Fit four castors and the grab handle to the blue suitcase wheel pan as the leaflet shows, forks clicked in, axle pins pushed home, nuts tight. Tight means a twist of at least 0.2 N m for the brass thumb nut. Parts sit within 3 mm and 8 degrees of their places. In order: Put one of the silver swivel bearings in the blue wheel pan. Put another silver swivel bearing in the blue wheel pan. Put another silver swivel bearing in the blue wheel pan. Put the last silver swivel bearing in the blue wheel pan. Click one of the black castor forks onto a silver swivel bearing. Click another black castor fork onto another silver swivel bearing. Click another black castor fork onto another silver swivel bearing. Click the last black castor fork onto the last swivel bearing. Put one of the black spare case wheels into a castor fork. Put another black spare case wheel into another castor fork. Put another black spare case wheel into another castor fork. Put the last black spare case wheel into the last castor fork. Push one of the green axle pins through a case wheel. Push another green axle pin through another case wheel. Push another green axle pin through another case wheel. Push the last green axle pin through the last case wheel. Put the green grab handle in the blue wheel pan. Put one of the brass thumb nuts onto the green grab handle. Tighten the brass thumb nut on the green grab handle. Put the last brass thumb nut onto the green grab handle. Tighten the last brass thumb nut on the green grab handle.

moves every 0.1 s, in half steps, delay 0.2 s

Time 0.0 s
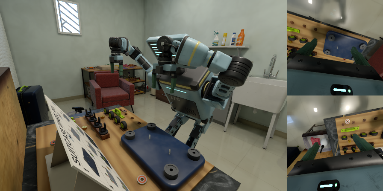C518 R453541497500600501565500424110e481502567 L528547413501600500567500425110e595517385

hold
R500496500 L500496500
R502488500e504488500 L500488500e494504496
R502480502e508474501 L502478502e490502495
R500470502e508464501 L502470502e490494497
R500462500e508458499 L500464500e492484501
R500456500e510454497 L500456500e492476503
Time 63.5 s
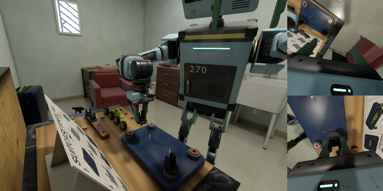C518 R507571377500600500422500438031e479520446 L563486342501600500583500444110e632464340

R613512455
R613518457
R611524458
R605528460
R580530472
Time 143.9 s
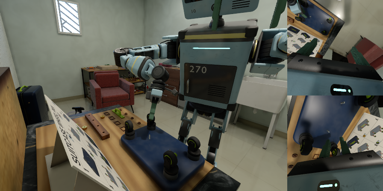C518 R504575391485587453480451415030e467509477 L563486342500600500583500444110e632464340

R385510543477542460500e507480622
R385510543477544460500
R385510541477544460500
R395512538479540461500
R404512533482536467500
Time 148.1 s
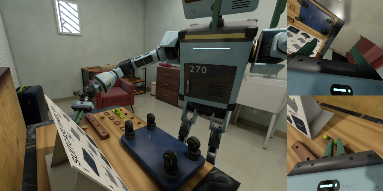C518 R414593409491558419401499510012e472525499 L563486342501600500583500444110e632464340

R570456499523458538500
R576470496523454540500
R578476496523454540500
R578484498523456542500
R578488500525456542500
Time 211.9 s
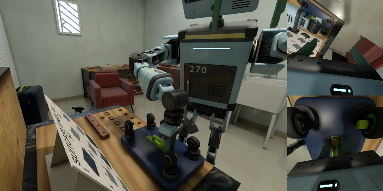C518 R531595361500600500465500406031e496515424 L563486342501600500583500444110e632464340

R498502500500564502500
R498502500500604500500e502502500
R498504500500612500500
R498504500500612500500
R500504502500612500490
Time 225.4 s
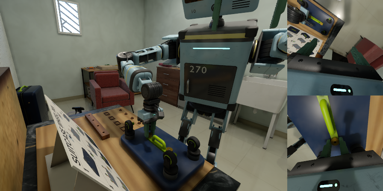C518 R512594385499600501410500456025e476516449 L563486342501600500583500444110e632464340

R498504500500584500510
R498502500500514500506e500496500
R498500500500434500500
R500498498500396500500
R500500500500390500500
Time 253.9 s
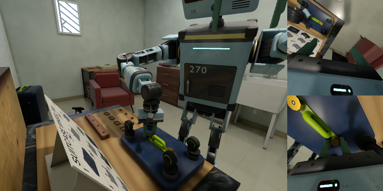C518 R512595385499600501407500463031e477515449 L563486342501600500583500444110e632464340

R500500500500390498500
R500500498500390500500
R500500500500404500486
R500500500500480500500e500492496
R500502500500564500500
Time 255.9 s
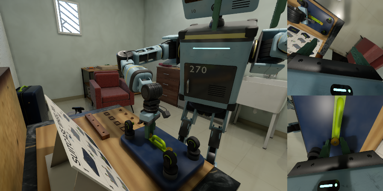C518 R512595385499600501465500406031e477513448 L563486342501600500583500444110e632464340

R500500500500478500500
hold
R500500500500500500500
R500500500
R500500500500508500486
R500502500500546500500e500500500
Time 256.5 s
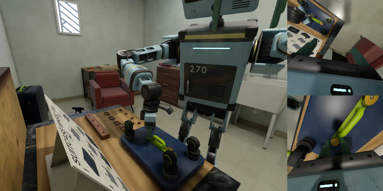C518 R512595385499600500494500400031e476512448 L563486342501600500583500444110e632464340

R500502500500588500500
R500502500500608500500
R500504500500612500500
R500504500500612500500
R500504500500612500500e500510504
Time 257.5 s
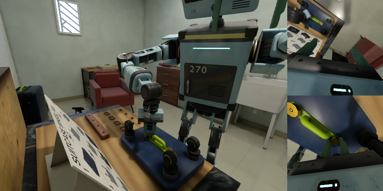C518 R512595385500600501400500506033e477517450 L563486342501600500583500444110e632464340

R502498500500446500500
R500500500500460500500
R500500500500464500500
R500500500500464500500
R500500500500458500500e500488496
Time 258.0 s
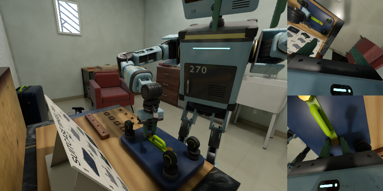C518 R512595385499600501411500455031e477515449 L563486342501600500583500444110e632464340

R500500500500434500500
R500500498500406500500
R500500500500392498500
R500500500500404498486
R500500500500480500500
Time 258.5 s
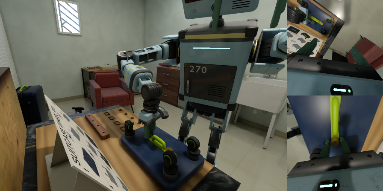C518 R512595385500600501465500406031e477513448 L563486342501600500583500444110e632464340

R500502500500564500500e500504500
R500502500500606500500
R500502500500606500500
R500502500500580500500
R500500500500484500490
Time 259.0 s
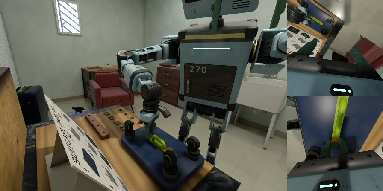C518 R512595385500600501435500424024e476514449 L563486342501600500583500444110e632464340

hold
hold
hold
hold
R500500500500512500500
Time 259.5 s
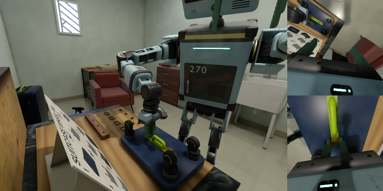C518 R512595385500600500433500426024e476514449 L563486342501600500583500444110e632464340

R500500500500522500500
R500502500500520500500
hold
hold
R500502500500506500510
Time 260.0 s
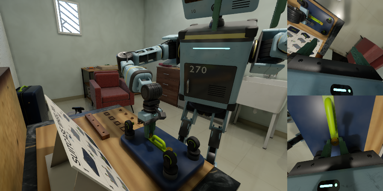C518 R512595385500600500426500432024e476515449 L563486342501600500583500444110e632464340

R500502500500504500509
hold
R500498500500502500500
hold
hold
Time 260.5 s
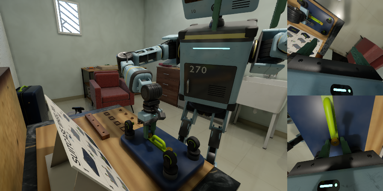C518 R512595385500600500425500434033e476515449 L563486342501600500583500444110e632464340

hold
R500474500
R500446500
R502412502e486450505
R508388505500500500537e486438507
R517376511e489438509
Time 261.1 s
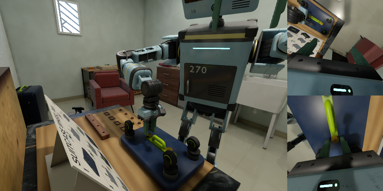C518 R512584385500600500425500434033e475509450 L563486342501600500583500444110e632465340

R521382514e493442509
R517408513
R506432506
R502466502
hold
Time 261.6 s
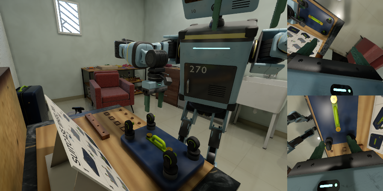C518 R516558388499600500425499434070e473495452 L563486342500600500583500444110e632464340

hold
hold
hold
hold
hold
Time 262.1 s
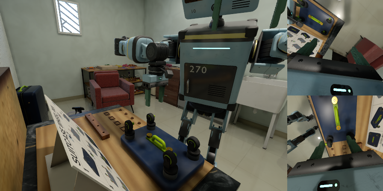C518 R516555388500600500425500434070e473495452 L563486342501600500583500444110e632464340

hold
hold
hold
hold
hold
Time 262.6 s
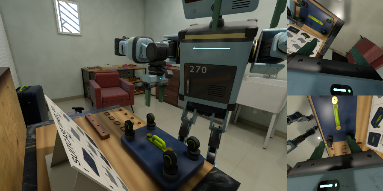C518 R516555388500600500425500434070e473495452 L563486342501600500583500444110e632464340

done
